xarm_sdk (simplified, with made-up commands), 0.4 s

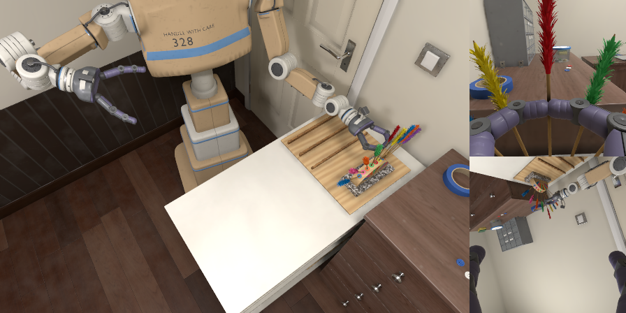R 404 -252 491, 28 88 -37, -85 41 33, 126, tips 0 -74 146, 0 74 147. L 658 466 209, 97 24 0, 24 -97 0, 0, tips 0 7 129, 0 -5 129. Base. Camera 1042 -173 1062, -52 15 -84, 33 94 -4
right.set_servo_cartesian([404.4, -251.5, 490.7, 138.8, 60.2, -153.0])
right.set_gripper_position(850)
right.move_thumb(0.0, -74.4, 146.1)
right.move_index(0.0, 73.7, 146.7)
left.set_servo_cartesian([658.5, 466.2, 209.2, -33.5, -89.8, -132.5])
left.set_gripper_position(0)
left.move_thumb(0.0, 6.8, 128.9)
left.move_index(0.0, -5.3, 129.5)
base.move(0.0, 0.0, 0.0)

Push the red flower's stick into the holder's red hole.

right.set_servo_cartesian([404.6, -251.2, 490.7, 138.7, 60.1, -153.1])
right.move_index(0.0, 73.6, 146.8)
left.set_servo_cartesian([660.1, 468.5, 198.6, 90.6, -89.1, -256.6])
left.set_gripper_position(1)
left.move_thumb(0.0, -0.5, 123.6)
left.move_index(0.0, 7.4, 121.0)
base.move(-0.1, 0.0, 0.0)
